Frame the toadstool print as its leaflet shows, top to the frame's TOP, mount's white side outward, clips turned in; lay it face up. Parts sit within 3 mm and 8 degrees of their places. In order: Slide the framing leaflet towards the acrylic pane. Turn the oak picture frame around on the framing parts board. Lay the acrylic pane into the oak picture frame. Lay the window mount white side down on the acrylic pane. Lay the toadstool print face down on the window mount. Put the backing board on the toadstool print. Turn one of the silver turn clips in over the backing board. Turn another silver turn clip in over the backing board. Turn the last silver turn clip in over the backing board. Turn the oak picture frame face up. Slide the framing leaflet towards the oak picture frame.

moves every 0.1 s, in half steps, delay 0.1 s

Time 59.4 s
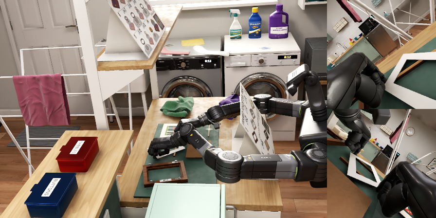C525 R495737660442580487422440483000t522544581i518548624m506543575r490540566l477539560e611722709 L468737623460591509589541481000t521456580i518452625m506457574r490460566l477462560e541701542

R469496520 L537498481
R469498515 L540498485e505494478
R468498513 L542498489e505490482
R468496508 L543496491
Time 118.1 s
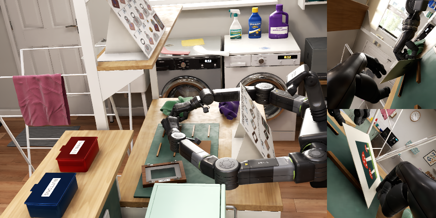C525 R492737704453588505413455482000t522544581i517548625m506543575r490540566l477539560e613708712 L485723663467560573490575434028t515475624i524432625m506432626r490460566l478461560e540713547

L507490522t500497500i500502500m500504500
L508494536i500501500m500502499
L509502543t500492498i500503499m500504498r500500498l501500498
L509508539t500496500i500504500m500505500r500501500l501500500
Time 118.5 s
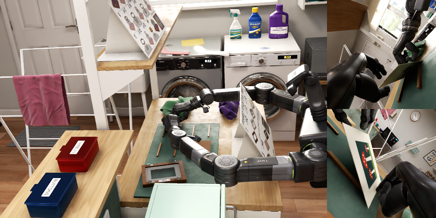C525 R492737704453588505413455482000t522544581i517548625m506543575r490540566l477539560e613708712 L486722668467560573490575434023t515472624i524433625m506434625r490460566l478461560e540712551

L507510529t500496500i500509500m500504500r500501500
L504506514m500503501r500500501
Lt500497500i500505500m500505500
Lt500496500i500502500
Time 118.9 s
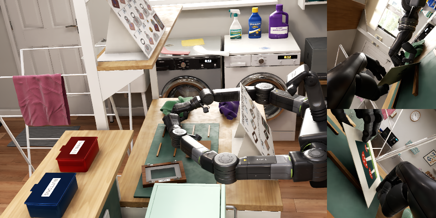C525 R492737704453588505413455482000t522544581i517548625m506543575r490540566l477539560e613708712 L487724673467560573490575434011t515467624i524442625m506440625r490460566l479461560e541713557

Li500504500m500505500
Lt500496500i500505500m500505500
Lt500496500i500505500m500505500
Lt500496500i500505500m500505500
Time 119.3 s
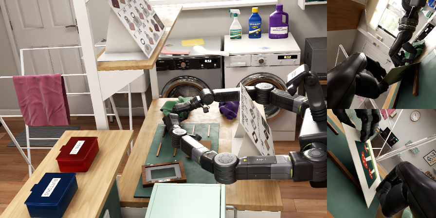C525 R492737704453588505413455482000t522544581i517548625m506543575r490540566l477539560e613708712 L487724673467560573490575434003t515463624i524446625m506445625r490460566l479461560e541713557

Lt500496500i500502500
Lt500495498i499503498m500502498r500500499l500500499
Lt501488495i498505497m500504497r500500497l500500497
Lt501484493i497508496m499506496
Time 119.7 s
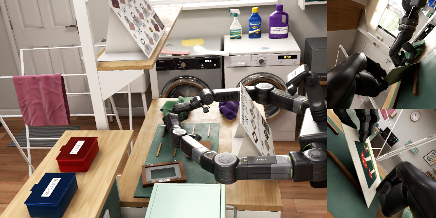C525 R492737704453588505413455482000t522544581i517548625m506543575r490540566l477539560e613708712 L487724673467560573490575434000t516461624i524447625m506449624r490460565l479461559e541713557

Lr500500497
Li498509497r500500497l501500498
Lm500506497l501499498
Lr500500497l501499498
L502496496r500500497l500500498
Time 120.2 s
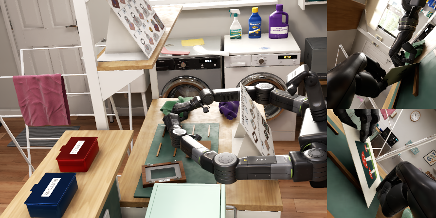C525 R492737704453588505413455482000t522544581i517548625m506543575r490540566l477539560e613708712 L487724674467560573490575434000t515460623i523447625m505449624r490460562l479460556e541713557

L501496494
Lr500499497l500500498
hold
hold
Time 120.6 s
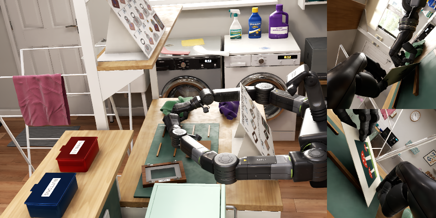C525 R492737704453588505413455482000t522544581i517548625m506543575r490540566l477539560e613708712 L487724673467560573490575434000t515460624i523447625m506449624r490460559l479460554e541713557

R504490502 L503490504r499499499l500499498
R504482509 L504478509
R506464526500500500500 L507458513498500504500
R510454544 L509438509494502506500m500505498r500499499l500499499
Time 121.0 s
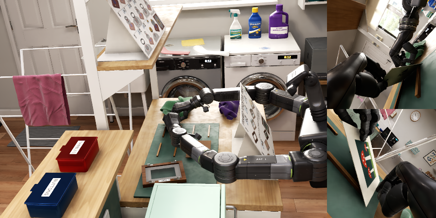C525 R492735706453588505413455482000t522544581i517548625m506543575r490540566l477539560e614708712 L487721674467560573490575434000t515460623i523448625m506449624r490459557l478459551e541710559

R512452554 L513422493487508511500
R513460557 L515414472481514519500
R510472541 L517418448474518527500
R506482526 L516430432469522533500
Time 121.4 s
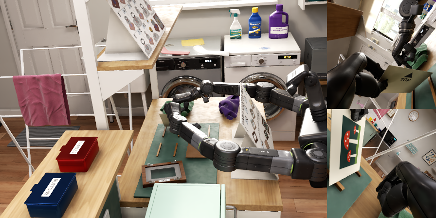C525 R494727717453588505413455482000t522544581i517548625m506543575r490540566l477539560e614706712 L489706672465563569477566428000t515459623i523448625m507448625r490458556l478458551e543694557

R503490511 L518444419464526537500
L520458411460530540500
L522474403457532543500m499507496r500499500
L523486399454532543500
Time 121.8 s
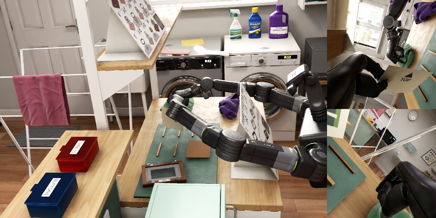C525 R494725720454588505413455482000t522544581i517548625m506543575r490540566l477539560e614706712 L492696657459569560452540422000t515459623i523448625m507448625r490458556l478458551e545683550

L523492397453534545500
L524494395452534547500
L522500396454534548500
L518508398455534546500
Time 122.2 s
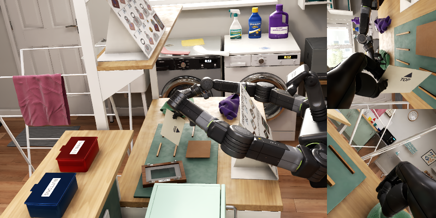C525 R494725720453588505413455482000t522544581i517548625m506543575r490540566l477539560e614706712 L495694635448571548428495431000t515459623i523448625m507449625r490457556l478458551e550674540

L514520398453534545500
L509528398453532545500
L506540399456532544500
L502548403458530541500
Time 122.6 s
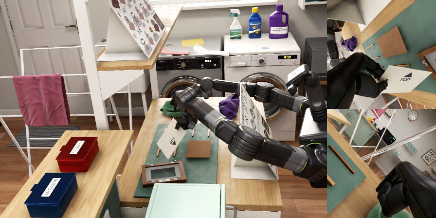C525 R494725720453588505413455482000t522544581i517548625m506543575r490540566l477539560e613706712 L497698613435565540424451458000t515459623i523448625m507449625r490457556l478458551e555670528

L497548417462526537500
L497542433471520530500
L499528454481514519500
L501516473487508511500
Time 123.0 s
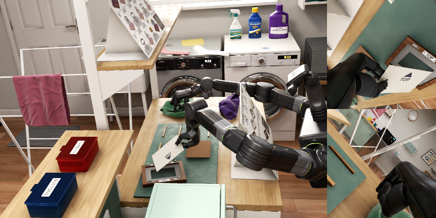C525 R494725720453588505413455482000t522544581i517548625m506543575r490540566l477539560e613706712 L496707596426556537436424487000t515459623i523448625m507449625r490457556l478458551e559672515

L502506488493504505500
hold
hold
hold
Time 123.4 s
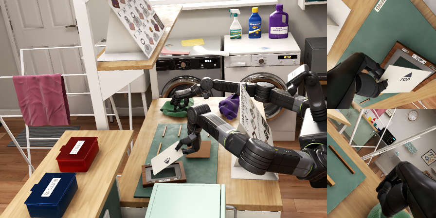C525 R494725720453588505413455482000t522544581i517548625m506543575r490540566l477539560e613706712 L496710592425554537440420495000t515459623i523448625m507449625r490457556l478458551e560673513

hold
hold
L503498504
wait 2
L503498499
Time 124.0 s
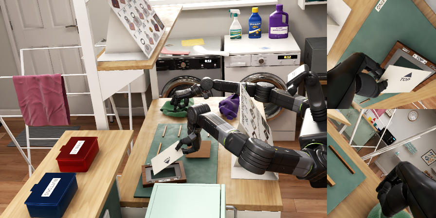C525 R494725720453588505413455482000t522544581i517548625m506543575r490540566l477539560e613706712 L496710592425554537440420495000t515459623i523448625m507449625r490457556l478458551e560673513

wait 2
L508510502500502500500m499506497
L513524505499504502500t502487496
L515532506497504501500e499504497
L514530503
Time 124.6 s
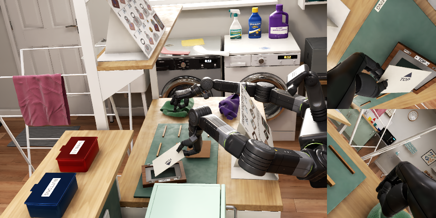C525 R494725720453588505413455482000t522544581i517548625m506543575r490540566l477539560e613706712 L497713593425554538440420496000t515460624i523448625m506449625r490457556l478458551e559674512

L512524502499502502500
L509522500501502503500e492520494
L506516497500502504500e493520492
L506510494499500506500e495518493
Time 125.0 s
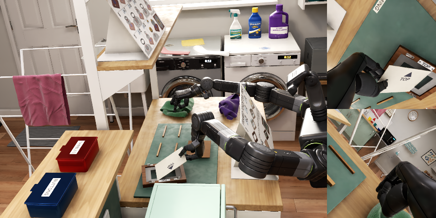C525 R494725720453588505413455482000t522544581i517548625m506543575r490540566l477539560e613706712 L499719593425553539441419497000t515459624i523448625m506448625r490457556l478458551e559675511

Re497494496 L506508497494502506500
L507512499489504508500t501490496i499506497m500505497
L508514502492504511500t500497499i500502499m500502499
L510516503495502513500t500501500i500499500m500499500
